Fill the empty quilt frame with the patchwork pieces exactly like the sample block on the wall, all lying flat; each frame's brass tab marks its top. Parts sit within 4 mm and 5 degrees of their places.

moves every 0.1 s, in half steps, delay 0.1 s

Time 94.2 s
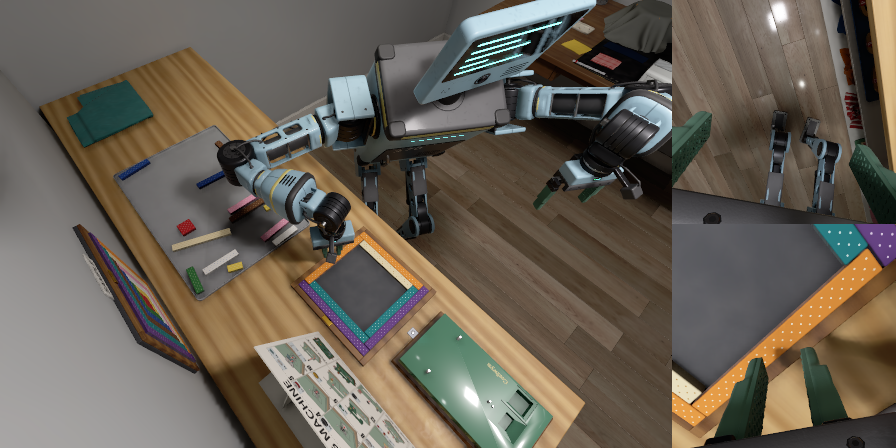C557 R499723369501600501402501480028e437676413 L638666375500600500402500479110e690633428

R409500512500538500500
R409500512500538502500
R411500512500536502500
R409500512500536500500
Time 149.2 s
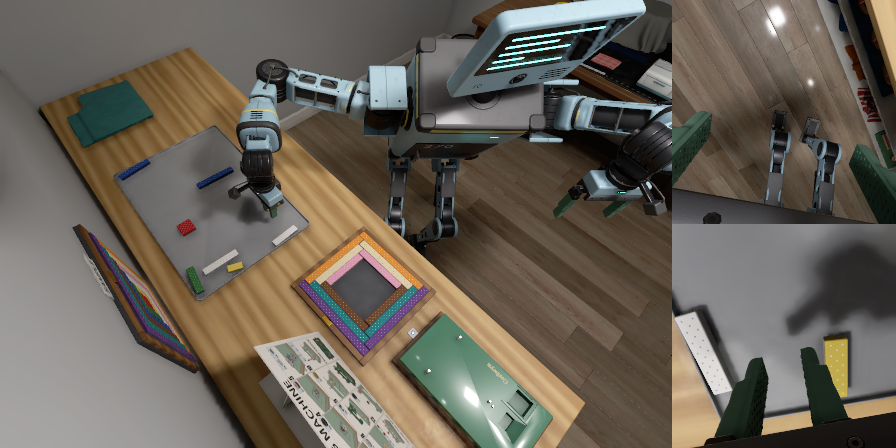C557 R452723406501600499433502575028e456663482 L648666367500600500400500496110e709633411

R412500566502504502500
R412500566
R412498566
R410502566
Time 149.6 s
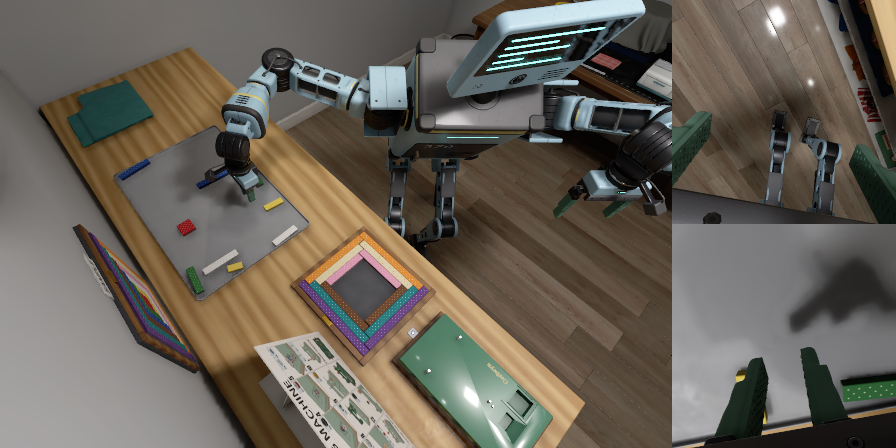C557 R434723420501600500435501576028e459660492 L648666367500600500400500496110e709633411

R410504566500502502500e505504516
R412510566e503510510
R414512564500502502500
R428514555
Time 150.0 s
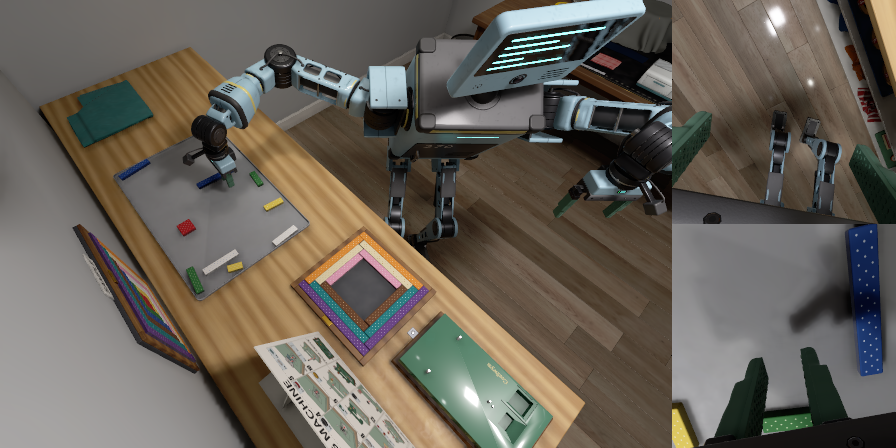C557 R415724435501600500435501576028e460661495 L648666367500600500400500496110e709633411

R445516544
R464514527
R479510513500502500500
R492506505
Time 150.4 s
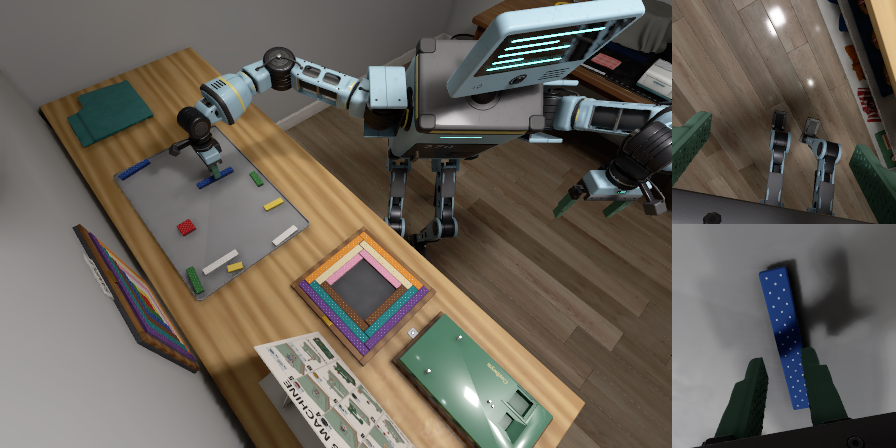C557 R402727445501600499436501577028e459662494 L648666367500600500400500496110e709633411

hold
hold
hold
R502512500
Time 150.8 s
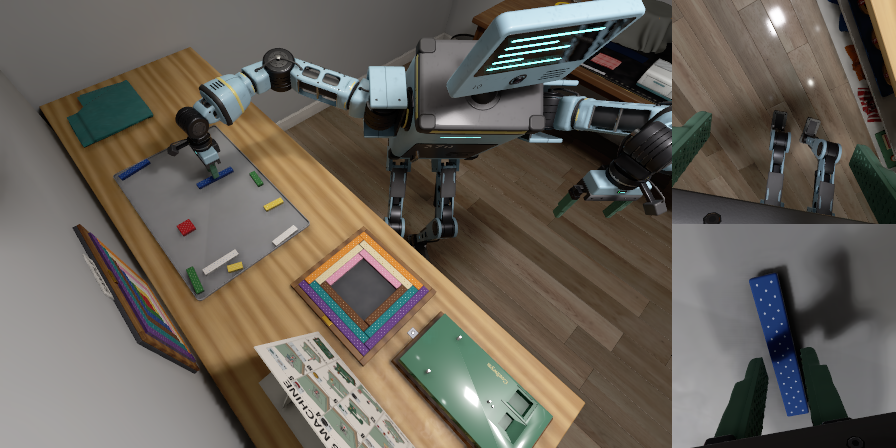C557 R401728445501600499437501577028e459663494 L648666367500600500400500496110e709633411

R502524498
R502526498
R500522500
R500512500
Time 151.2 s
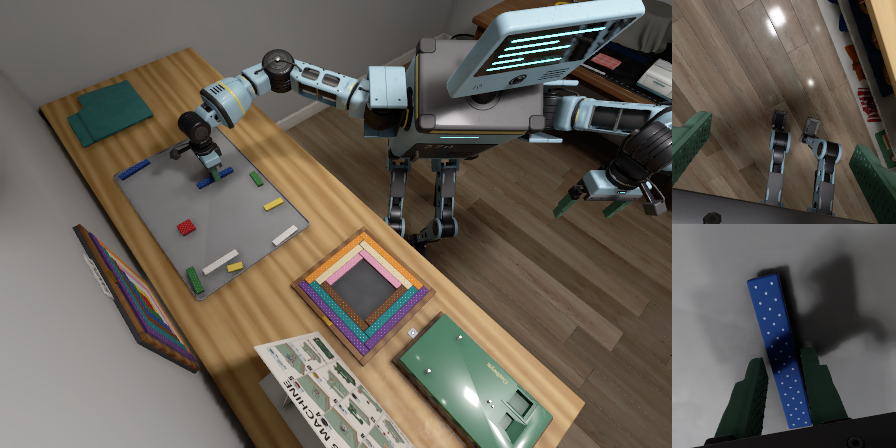C557 R402732445501600499437501577028e459663493 L648666367500600500400500496110e709633411

R500504500
hold
hold
R500500500500500500487
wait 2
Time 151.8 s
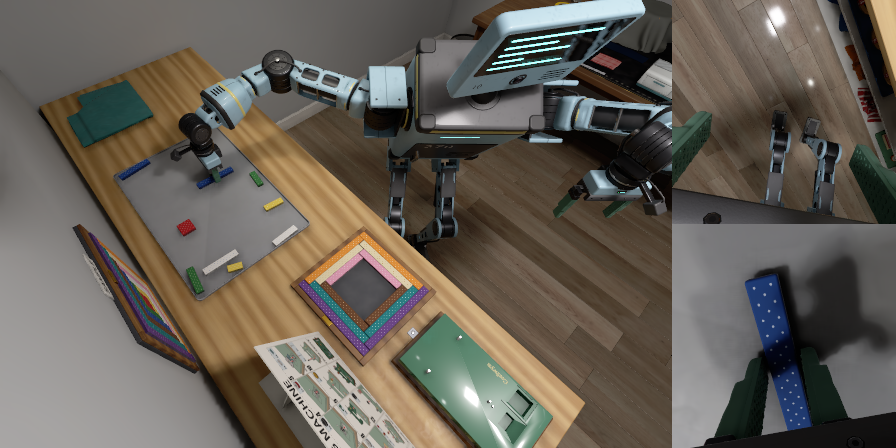C557 R402733445501600499437501577021e459664493 L648666367500600500400500496110e709633411

hold
R500490500
R500474500500500500492
R508462493500496500500
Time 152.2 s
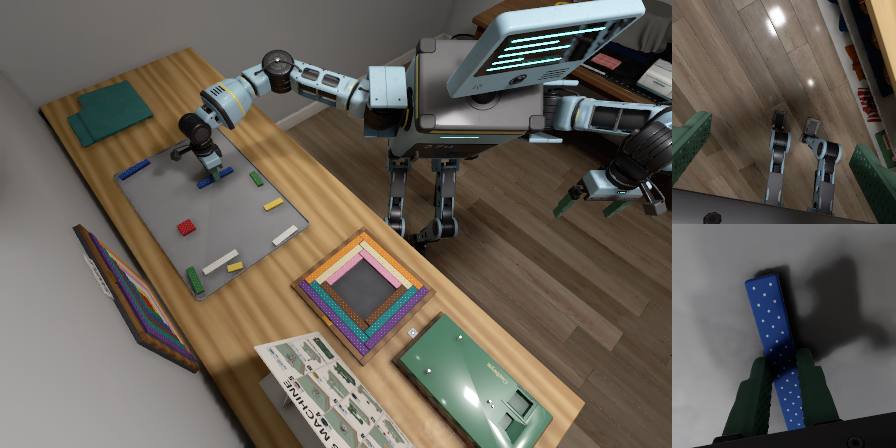C557 R402733445501600499437501577021e459664493 L648666367500600500400500496110e709633411

R523458480500490500500
R540462463500484500500
R557472448500478500500e502494504
R572482437500472500500e498502498
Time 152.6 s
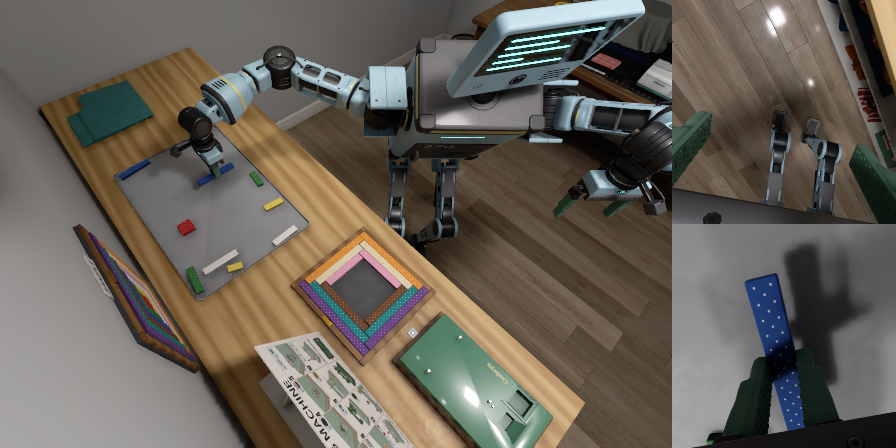C557 R408724439501600499430501571021e460661495 L648666367500600500400500496110e709633411

R577488429500468500500
R583494424500466498500
R585498424500466498500
R585500424500466500500
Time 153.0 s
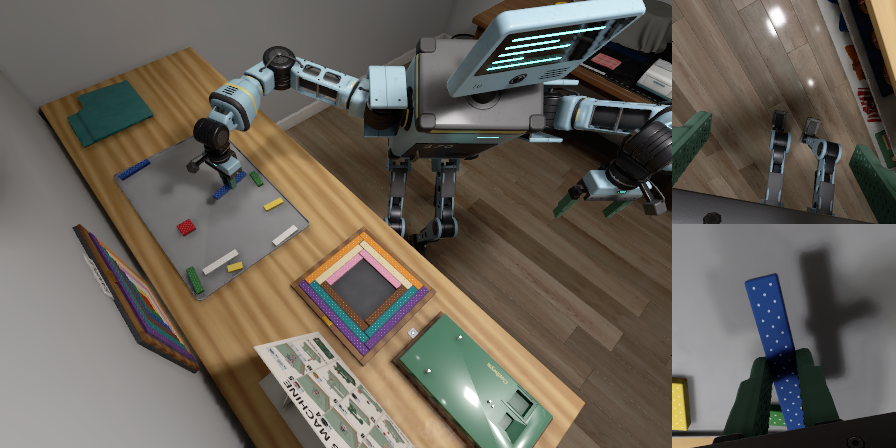C557 R422721426501600500417501555021e459661493 L648666367500600500400500496110e709633411

R583500426500466500500
R583500426500468498500
R583502426500468498500e486520447
R583502426500466500500e486526439
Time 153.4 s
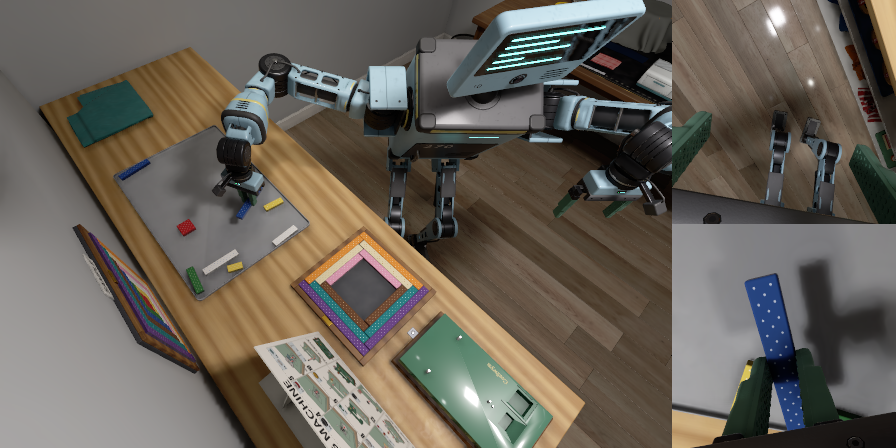C557 R440721410501600500406500533021e456662484 L648666367500600500400500496110e709633411

R585500424500466500500
R583500424500466498500
R583502426500466498500
R585500424498466500500
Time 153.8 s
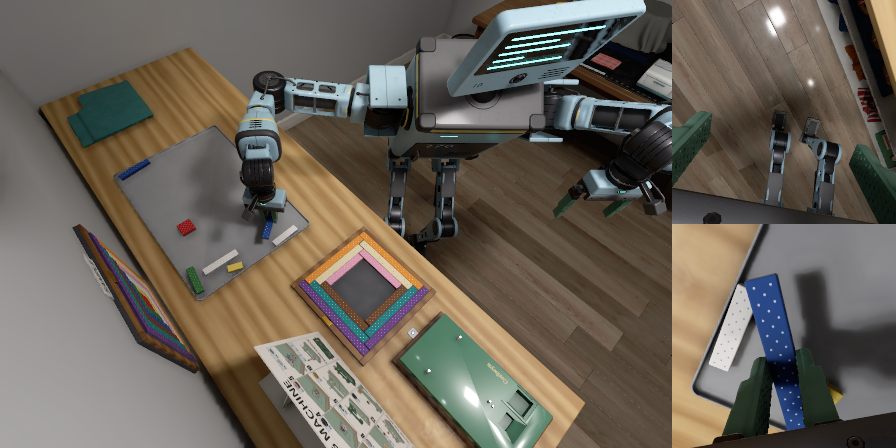C557 R458722394501600501400501508021e454667470 L648666367500600500400500496110e709633411

R583500426498468500500
R583500426500468500500
R585500426500466500500
R583500426500466500500
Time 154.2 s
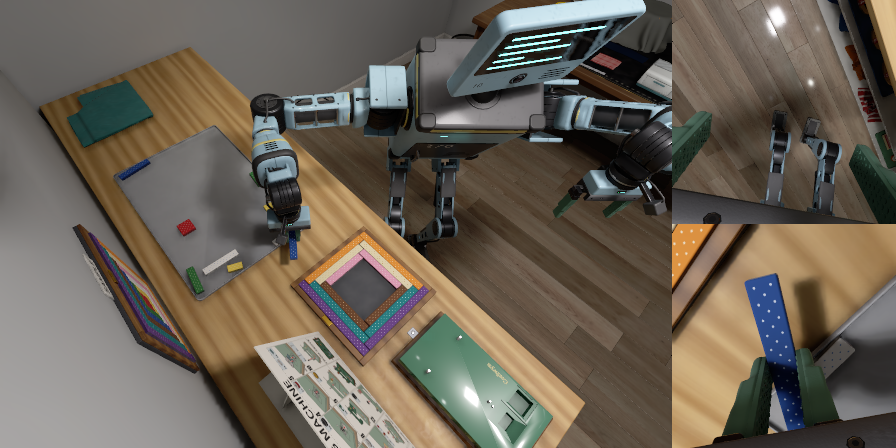C557 R476721378500600501401501483021e455673450 L648666367500600500400500496110e709633411

R583500426500466500500
R585502424498466500500
R585504426498468500500
R583508426500468500500e552510410
